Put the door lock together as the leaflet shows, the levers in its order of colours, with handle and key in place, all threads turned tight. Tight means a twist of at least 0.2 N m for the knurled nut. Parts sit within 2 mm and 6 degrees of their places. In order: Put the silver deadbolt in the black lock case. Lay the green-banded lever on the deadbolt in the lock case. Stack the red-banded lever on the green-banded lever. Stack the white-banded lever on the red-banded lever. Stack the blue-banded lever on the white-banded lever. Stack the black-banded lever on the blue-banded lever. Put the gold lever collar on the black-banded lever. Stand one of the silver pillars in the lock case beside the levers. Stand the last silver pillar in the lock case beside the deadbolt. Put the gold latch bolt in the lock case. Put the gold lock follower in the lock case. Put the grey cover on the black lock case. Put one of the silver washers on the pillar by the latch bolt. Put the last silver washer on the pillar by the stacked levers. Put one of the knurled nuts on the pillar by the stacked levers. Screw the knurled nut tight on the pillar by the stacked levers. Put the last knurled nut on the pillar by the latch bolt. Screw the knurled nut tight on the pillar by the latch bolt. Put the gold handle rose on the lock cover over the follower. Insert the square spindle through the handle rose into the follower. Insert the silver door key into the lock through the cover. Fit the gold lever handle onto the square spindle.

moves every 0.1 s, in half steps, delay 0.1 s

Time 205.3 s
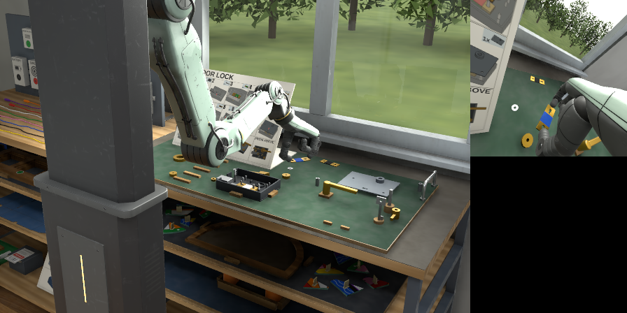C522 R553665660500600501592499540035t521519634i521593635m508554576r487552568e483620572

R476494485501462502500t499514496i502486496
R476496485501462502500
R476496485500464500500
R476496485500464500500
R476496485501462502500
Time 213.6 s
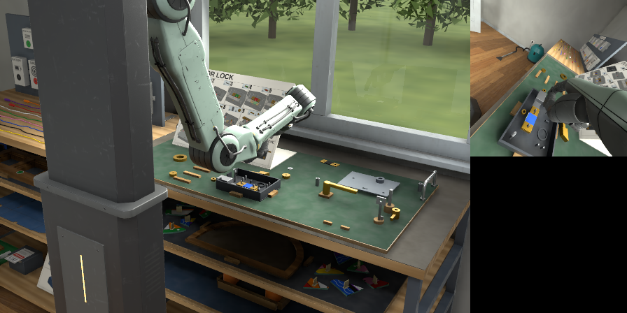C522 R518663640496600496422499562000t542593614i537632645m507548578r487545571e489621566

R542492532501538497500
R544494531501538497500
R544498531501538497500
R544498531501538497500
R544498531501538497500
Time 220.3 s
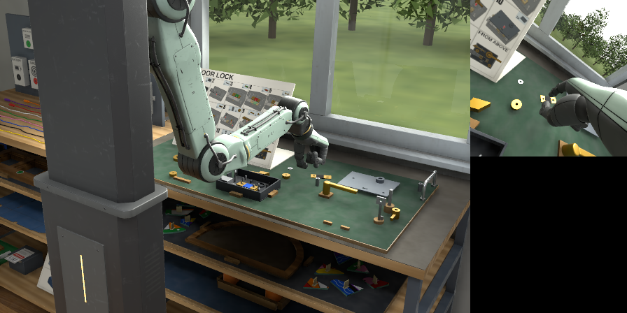C522 R557669646500600500565500576007t538564640i529630647m507549581r487546572e483624558

Rt487455496i493497500m500503505
Rt493481496i496499500
hold
Rt499496499
R501500502500502500500t500504501i500498501
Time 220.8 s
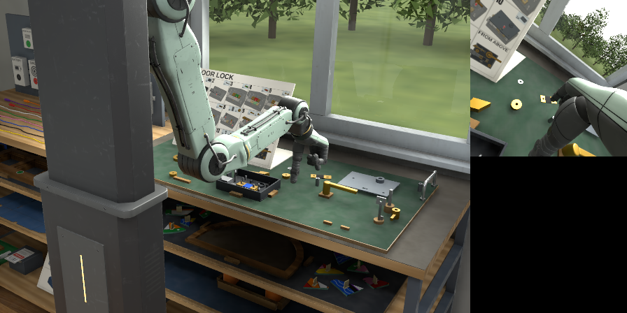C522 R557669646500600500565500576081t519488648i520624649m508553589r487548579e483624558

R511500512500512500500t500508501i500494501
R523500522500524500500t500511501i500490501
R524500524500530500500t500511500i500490500
R520500521502532499500t500511500i500490500
R517502516501534497500t500511500i500490500
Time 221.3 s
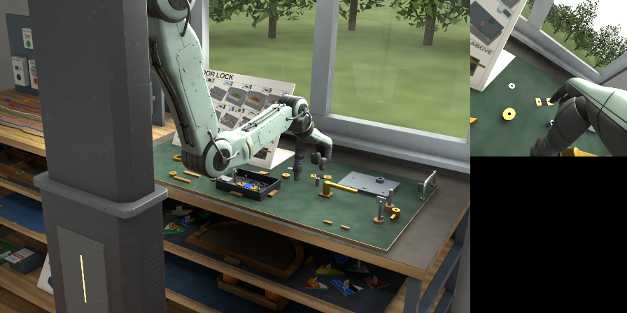C522 R561669649500600500574500567068t520497649i520616650m508553589r487548579e485623562

R514502513499534498500t500509499i500490499
R511500512500534500500t500510493i500489493
R512500514500534500500t501509488i500494495
R514504513499534498500t500503495i500495492
R514502513499534498500i500497494
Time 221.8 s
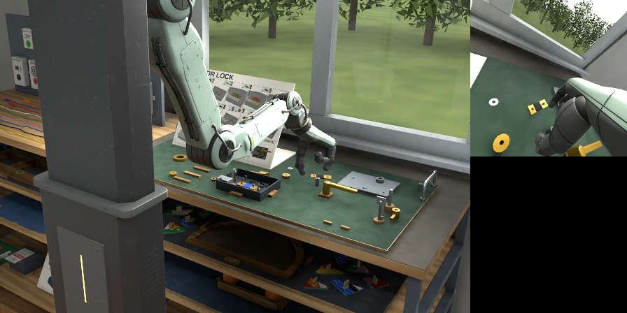C522 R565670653500600500593500537040t520516643i520597645m508553589r487548579e487620569

R511502512500534500500t500501498i500498497
R511502512500534500500t500506495i500499502m500500499
R513504511500534500500t500501497i500500499m500499500
R513506511500534500500t499501501i500498499
R514508513500532500500t500503501i501494497m500500498r500501498
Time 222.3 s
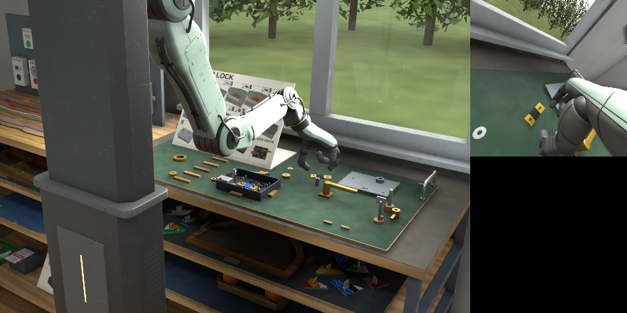C522 R569671657500600501600500505035t520520638i520594641m508553589r487548579e491615579

R515508515499528498500t500500499i500501499m500501500r500500501
R509506509499518498500r500500501
R502502504m500500502
hold
R500498500
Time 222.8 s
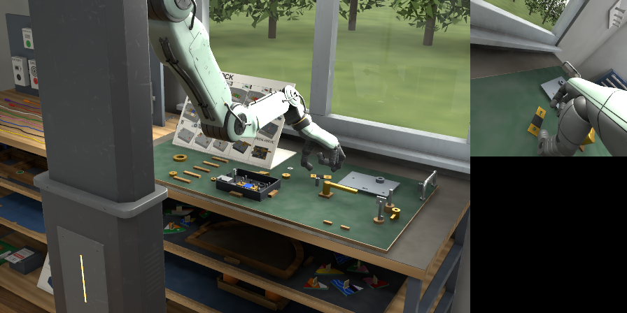C522 R571673660501600500599499484036t520519638i520594639m508553589r487548580e494610587

Rt500498502i500501502
Rt500496506i500504506
hold
hold
Ri500500501
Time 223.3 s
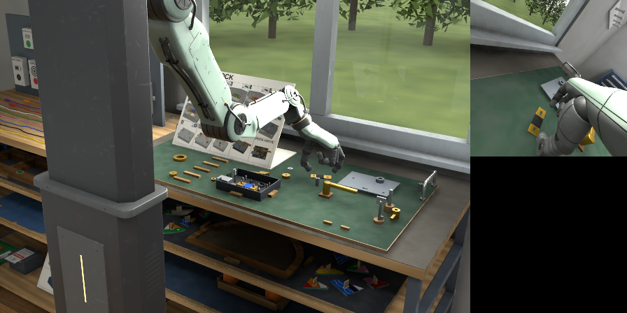C522 R571673660501600500599499484042t520514642i520599644m508552590r487548580e494610587

hold
Rt500500501
hold
hold
R500510509
R502520517
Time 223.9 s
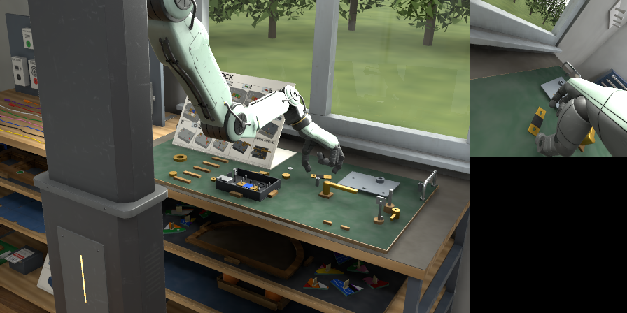C522 R571673660501600500599499484042t520514644i520599645m508552590r487548580e494610587

R503522514
R500520504
R498512501501498502500
Rt498500500
R499502498500500500500t498499500
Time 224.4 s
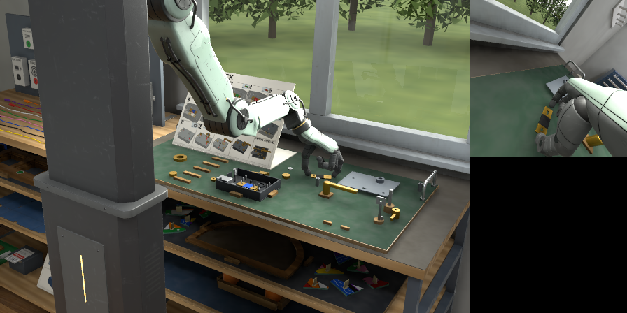C522 R572677662500600500599500485042t520515644i520599645m508552590r487548580e496607590

hold
R500504500t500500497i500498497
R500510500t502504491i501495492
R502516499t502505491i501495492
R502516499t502505492i501496492
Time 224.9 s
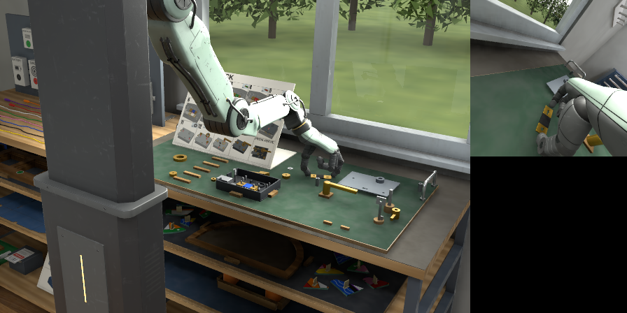C522 R572678662500600500599500485041t518514643i520597643m508552590r487548580e496607590

R500512500t502505492i501496493
Rt501503496i499500500
R500506500t500504501i500494501m500500498r500500499
Rt498507502i501488501m500499496r500500496
Rt499512500i502485498
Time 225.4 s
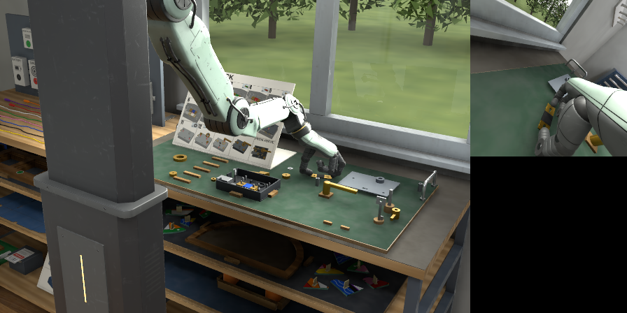C522 R572680662501600500599500485035t522520632i521595635m508552590r487548580e496607591

Rm500500496r500500496
Rt500513497i502486496m500500496r500500497
R497506499m500500496r500500497
R497502499m500500496r500500497
R497496499m500500496r500501497
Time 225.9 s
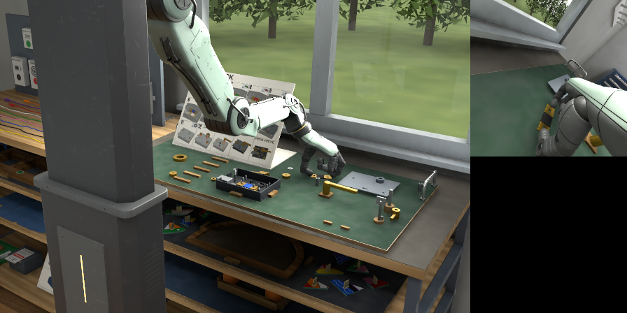C522 R572680662500600501599500484034t521520634i521594636m508552584r487548574e496607591

R499488498
R500480500m501500496r500501497
R500474500
R500474500
R500484500m500502499r500501498
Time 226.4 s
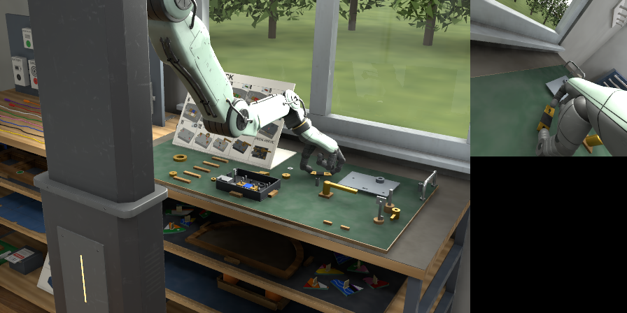C522 R572676662500600500599500485034t521519634i521593635m509552577r487549569e495608590

hold
hold
R491480496500488500500r500502499
R482464491500476500500
R475466486500468500500
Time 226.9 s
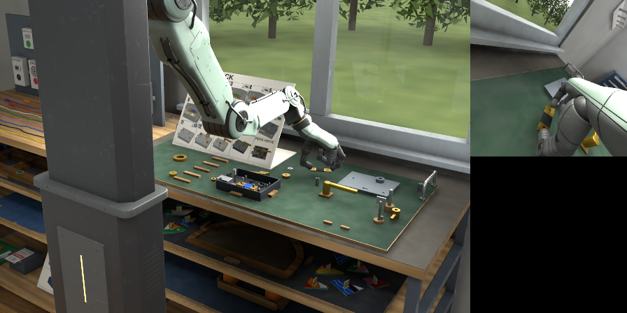C522 R571673662500600500599500488035t521519634i521593635m509554576r487551567e494609588

R472476485500464500500
R471484488500464500500
R473488487500464500500
R473490487503464501500
R473490487503464501500
